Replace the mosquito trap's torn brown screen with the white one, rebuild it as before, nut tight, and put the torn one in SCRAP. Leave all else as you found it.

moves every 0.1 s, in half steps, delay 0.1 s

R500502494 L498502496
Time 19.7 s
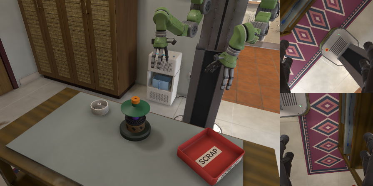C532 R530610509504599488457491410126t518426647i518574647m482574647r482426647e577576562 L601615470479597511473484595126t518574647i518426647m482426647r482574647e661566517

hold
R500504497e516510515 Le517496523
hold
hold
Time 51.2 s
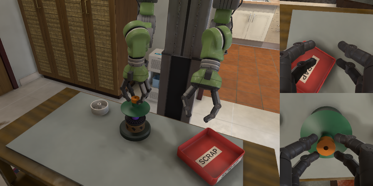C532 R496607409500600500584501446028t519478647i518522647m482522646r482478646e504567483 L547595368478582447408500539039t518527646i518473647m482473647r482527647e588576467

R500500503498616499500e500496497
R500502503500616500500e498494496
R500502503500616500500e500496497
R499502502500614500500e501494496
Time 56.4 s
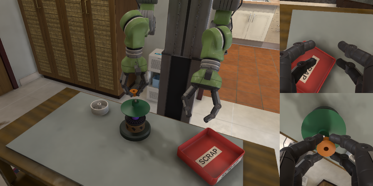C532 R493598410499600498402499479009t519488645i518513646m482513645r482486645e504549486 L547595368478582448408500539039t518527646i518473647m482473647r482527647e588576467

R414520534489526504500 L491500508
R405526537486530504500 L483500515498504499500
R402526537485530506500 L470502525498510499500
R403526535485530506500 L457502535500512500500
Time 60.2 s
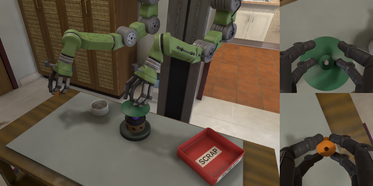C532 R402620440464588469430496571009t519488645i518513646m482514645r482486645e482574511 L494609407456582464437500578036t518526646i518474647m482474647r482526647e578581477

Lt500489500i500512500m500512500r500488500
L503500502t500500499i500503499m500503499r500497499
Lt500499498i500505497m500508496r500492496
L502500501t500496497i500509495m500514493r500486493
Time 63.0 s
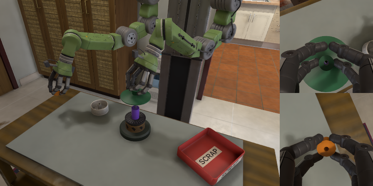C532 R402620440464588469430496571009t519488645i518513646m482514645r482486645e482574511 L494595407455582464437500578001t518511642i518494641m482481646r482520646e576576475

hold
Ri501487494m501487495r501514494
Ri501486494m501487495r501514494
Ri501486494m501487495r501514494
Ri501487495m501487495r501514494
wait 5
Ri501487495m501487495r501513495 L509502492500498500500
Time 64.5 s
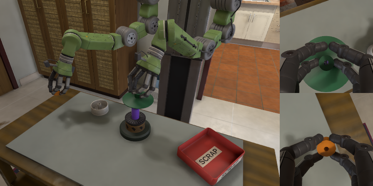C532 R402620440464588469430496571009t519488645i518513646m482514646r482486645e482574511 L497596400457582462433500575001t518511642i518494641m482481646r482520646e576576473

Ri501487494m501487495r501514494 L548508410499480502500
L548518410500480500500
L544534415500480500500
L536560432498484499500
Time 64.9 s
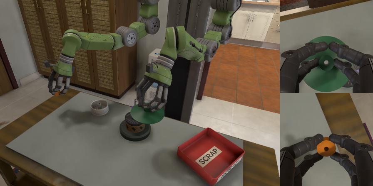C532 R402620440464588469430496571009t519488645i518513646m482514646r482486645e482574511 L506599381463582457424499565001t518511642i518494641m482481646r482520646e575575466

L528582451498488499500
L518598474e508520499
Ri501487495m501487495r501514495e494514495 L509604492499496502500e506508502
Ri501487495m501487495r501514495 L504606501
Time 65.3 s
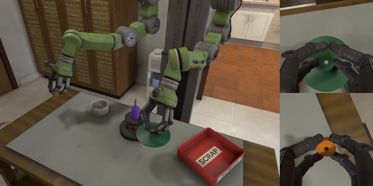C532 R402620440464588469430496571009t519488645i518513646m482514646r482486645e482574511 L511616371466583455419500559001t518511642i518494641m482481646r482520646e576578462

Rt499508497i501487495m501487495r501514495 L502604504
Ri501487495m501487495r501514494 L500588503
Ri501487495m501487495r501514494 L502570504
Ri501487495m501487495r501514494 L502546504
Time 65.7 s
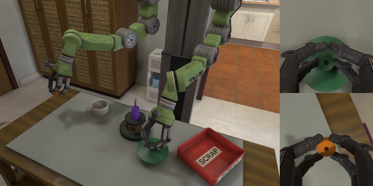C532 R402620440464588469430496571009t519488645i518513646m482514646r482486645e481577510 L511635371466582454419500559001t518511642i518494641m482481646r482520646e577582463

Ri501487495m501487495r501514494 L502530504t500500501i500499500
Ri501487495m501487495r501514494 L500514503t500505502i500494502m500508497r500491497
Ri501487495m501487495r501514494 L500506503500502500500t500513503i500484504m500498499r500501499
Ri501487495m501487495r501514494 Lt500517503i500478505m500490501r500509501
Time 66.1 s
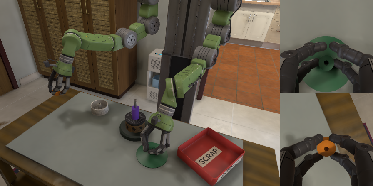C532 R402620440464588469430496571009t519488645i518513646m482514646r482486645e481577510 L511641372466582454419500559006t518514644i518491642m482480646r482520646e577584463

Ri501487495m501487495r501514494 Lt500513502i500482504m500490501r500510501
Ri501487494m501487495r501514494 Lt500507501m500491501r500509501
Lm500496500r500504500
L503500502t500502500i500497500m500498500r500502500
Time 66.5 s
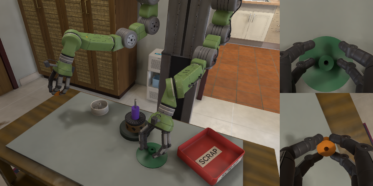C532 R402620440464588469430496571009t519488645i518513646m482514646r482486645e481577510 L511641372466582454419500559041t518529646i518472647m482470647r482530647e577584463

L503488502t500502500m500499500r500501500
L502472501r500501500
L502444501
L503418500i500499500
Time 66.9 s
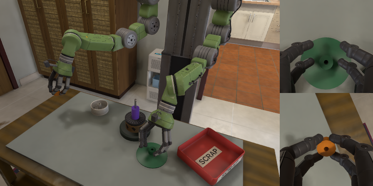C532 R402620440464588469430496571009t519487645i518513646m482514646r482486645e481577510 L511637372466582454419500559045t518531646i518469647m482469646r482531647e578584464

L503398500
L500394503
L494392513500502500500
L486398530500506500500
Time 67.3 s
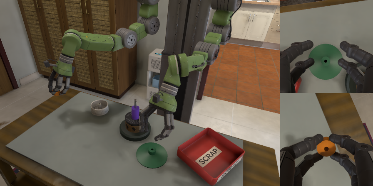C532 R402620440464588469430496571009t519487645i518513646m482514646r482486645e481577510 L511616372466582454420500559046t518531646i518469647m482469646r482531647e577579463

L477420555500512500500
L465446580501516498500
L457472593500520500500
L455490599500522500500
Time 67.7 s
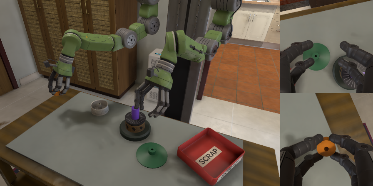C532 R402620440464588469430496571009t519487645i518513646m482514646r482486645e481577510 L505600385462582457425500566046t518531646i518469647m482469646r482531647e577574467

L457502596500520500500
L460502586500518500500
L470504563500514500500
L483502540502510501500
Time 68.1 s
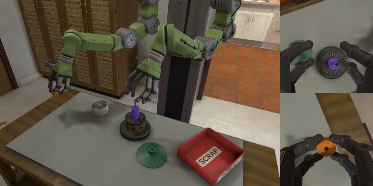C532 R402620440464588469430496571009t519487645i518513646m482514646r482486645e481577510 L496600404457582462435501576046t518531646i518469647m482469646r482531647e577576475

Ri501487495m501487495r501514494 L495502519
L501502506
hold
hold
L502512501
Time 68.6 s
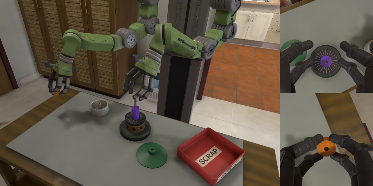C532 R402620440464588469430496571009t519488645i518513646m482514646r482486645e481577510 L494600407455582464437500578046t518531646i518469647m482469646r482531647e578577476

L502526501
L502548501
L502562501
L503566502
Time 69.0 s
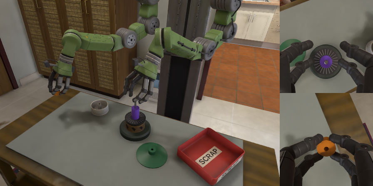C532 R402620440464588469430496571009t519488645i518513646m482514646r482486645e481577510 L494605407455582464437500578046t518531646i518469647m482469646r482531647e578578477

L504556501t500498500i500503500m500503500r500497500
L504542501t500492500i500509500m500508500r500491500
L502528501t500488500i500513500m500512500r500488500
L502514501t500488500i500513500m500512500r500488500
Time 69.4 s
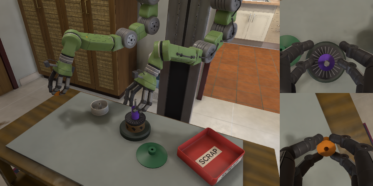C532 R402620440464588469430496571009t519488645i518513646m482514646r482486645e481577510 L494617407455582464437500578041t518528646i518472647m482472646r482528647e580582478

Lt500492500
Lt500500499i500503498m500504498r500495498
Lt500499498i500506496m500510496r500489495
L502492501t500495496i500511494m500516493r500483493
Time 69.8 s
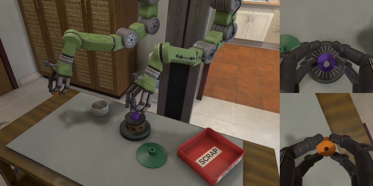C532 R402620440464588469430496571009t519488645i518513646m482514646r482486645e481577510 L494618407455582464437500578017t518517646i518484647m482478647r482522648e580583478

L502476501t500494497r500484494
L502452501i500506498
L503436502t500499500i500501500
L504428501
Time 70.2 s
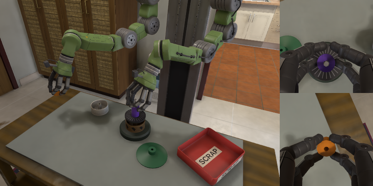C532 R402620440464588469430496571009t519488645i518513646m482514646r482486645e481577510 L493613407455582464437500578003t518512643i518494641m482478646r482521646e580581478

L503428500m500515495
L503428500
L502432501
L502446501
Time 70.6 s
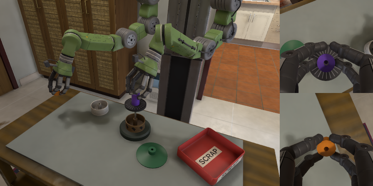C532 R402620440464588469430496571009t519488645i518513646m482514646r482486645e481577510 L494598407455582464437500578003t518512643i518494642m482478646r482521646e577576476

L502464501
L503484502
L504494501
hold
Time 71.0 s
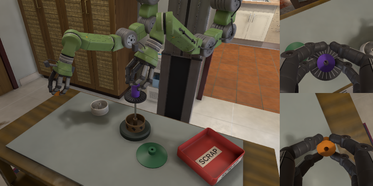C532 R402620440464588469430496571009t519488645i518513646m482514646r482486645e481577510 L493589407455582464437500578003t518512643i518494642m482478646r482521646e575573475

hold
hold
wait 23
L496502515500502500500
L488504528500506500500
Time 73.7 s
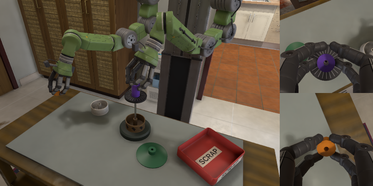C532 R402620440464588469430496571009t519488645i518513646m482514646r482486645e481577510 L494589407455582464437500578003t518512643i518494642m482478646r482521646e575573474

L473504553500514500500
L462506574501520498500
L454512591500522497500
L451522594500524500500
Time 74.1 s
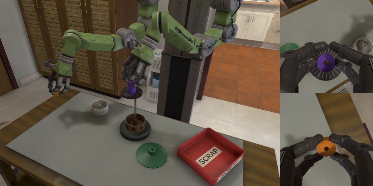C532 R402620440464588469430496571009t519488645i518513646m482514646r482486645e481577510 L488590417453582468444500583003t518512643i518493642m482478646r482521646e575573477

L456544588500522500500
L464568574500518500500
L477592548500512500500
L490606523502506501500
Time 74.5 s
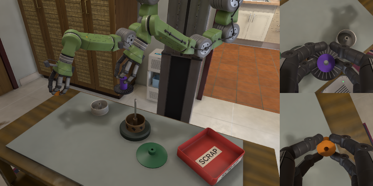C532 R402620440464588469430496571009t519488645i518513646m482514646r482486645e481577510 L478599435450583475457501590003t518512643i518493642m482478646r482521646e574577482

L499614507
L503612502
L504598501
L504578501
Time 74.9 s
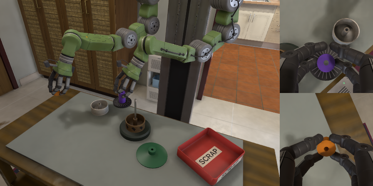C532 R402620440464588469430496571009t519488645i518513646m482514646r482486645e481577510 L476621438449583477460501592003t518512643i518493642m482478646r482521646e578585485

L503554500
L502534501
L503516500500502500500t500504502i500494502m500509497r500491497
L504506501t500513503i500483504m500499499r500502499
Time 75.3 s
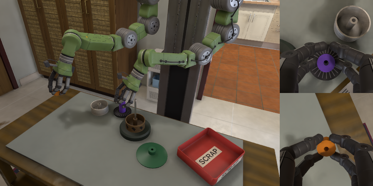C532 R402620440464588469430496571009t519488645i518513646m482514646r482486645e481577510 L476634438449583477460501591003t518512643i518493642m482478646r482521646e579588485

Lt500518503i500477504m500491500r500509500
Li500481503m500490500r500510500
hold
Lm500496501
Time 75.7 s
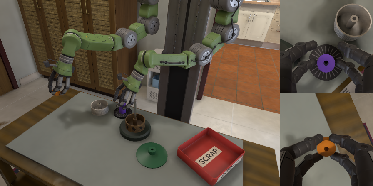C532 R402620440464588469430496571009t519488645i518513646m482514646r482486645e481577510 L477634438449583477461501592039t518529646i518473646m482472646r482528646e579588485

L502500501t500503500i500496500m500497500r500503500
L502488501t500508500i500492500m500493500r500507500
L502470501t500513500i500487500m500488500r500513500
L503442500t500516500i500483500m500484500r500517500
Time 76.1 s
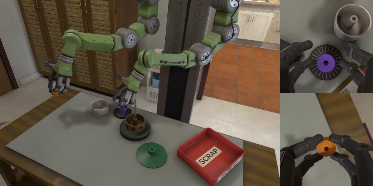C532 R402620440464588469430496571009t519488645i518513646m482514646r482486645e481577510 L476634438449583477460501592051t518534646i518467646m482466646r482533646e579588485

L503416500t500517500i500482500m500482500r500518500
L505398497
L510394490500496500500
L525404469502490497500
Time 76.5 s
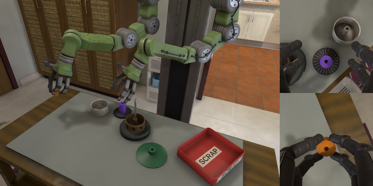C532 R402620440464588469430496571009t519488645i518513646m482514646r482486645e481577510 L477618438448583477461501592090t518553647i518447647m482447647r482553646e577584484

L539422447504484495500
L551450426505480494500
L560476415503478492500
L561492413503476492500
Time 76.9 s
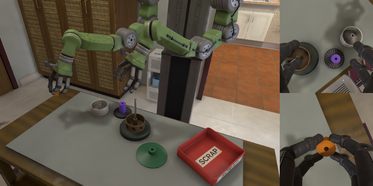C532 R402620440464588469430496571009t519488645i518513646m482514646r482486645e481577510 L484601428453584474452500587094t518555647i518445646m482445646r482555646e575578480

L556500422503478492500
L543500442502484494500
L527500466502490497500
L512500484500494500500
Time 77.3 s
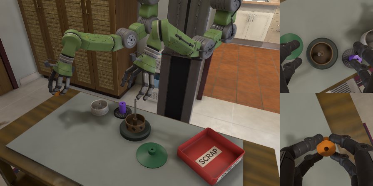C532 R402620440464588469430496571009t519488645i518513646m482514646r482486645e481577510 L495600412461587471439500580094t518555647i518445646m482445646r482555646e575575475

L505502497
hold
hold
L504512501
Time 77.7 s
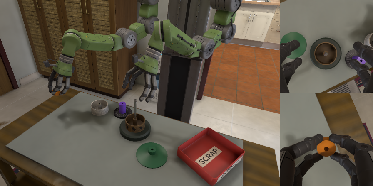C532 R402620440464588469430496571009t519488645i518513646m482514646r482486645e481577510 L496600409462587470437500578094t518555647i518445646m482445646r482555646e575575474

L504526501
L503548500
L502568501500500500500
L503582502
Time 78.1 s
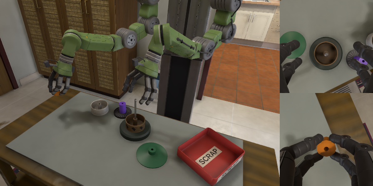C532 R402620440464588469430496571009t519488645i518513646m482514646r482486645e481577510 L496605409462587470437500578094t518555647i518445646m482445646r482555646e576577475

L503586502
L504586501
L504584501
L503574502
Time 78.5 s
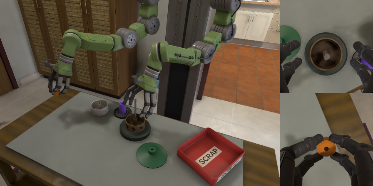C532 R402620440464588469430496571009t519488645i518513646m482514646r482486645e481577510 L496622409462588470437500578094t518555647i518445646m482445646r482555646e578583477

L503560502t500495500i500503500m500503500r500496500
L503542502t500490500i500509500m500509500r500491500
L503528502t500487500i500512500m500513500r500487500
L503516500t500492500i500511500m500511500r500494500
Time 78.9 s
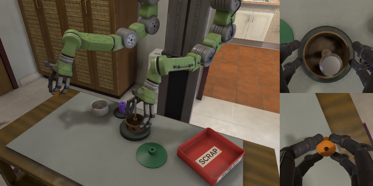C532 R402620440464588469430496571009t519488645i518513646m482514646r482486645e481577510 L497635409462588470437500578086t518550647i518448646m482448646r482551646e580587478

Lt500507500i500501500m500500501r500494500
Lt500503500i500506500m500506500r500494500
Lt500496500i500512500m500513500r500487500
Ri500488495m500486494r500514493 Lt500489500i500519499m500520498r500480499
